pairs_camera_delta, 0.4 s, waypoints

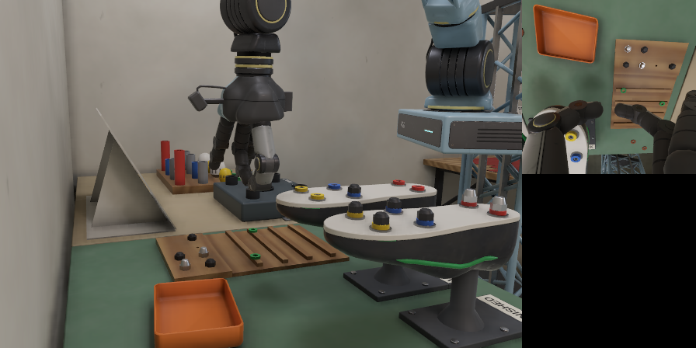R -16 18 730, -3 97 23, -35 -23 91, 17, tips 0 -22 158, 30 124 157, 0 19 161, -30 124 157. Camera 316, 1 -98 -18

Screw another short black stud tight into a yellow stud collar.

position x=-61 y=+57 z=+39 rotation rx=-1.3 ry=-25.4 rz=-5.6 grip=-1 thumb thumb_x=+0 thumb_y=+0 thumb_z=+0 index index_x=+0 index_y=+0 index_z=+0 middle middle_x=+0 middle_y=+0 middle_z=+0 ring ring_x=+0 ring_y=+0 ring_z=+1
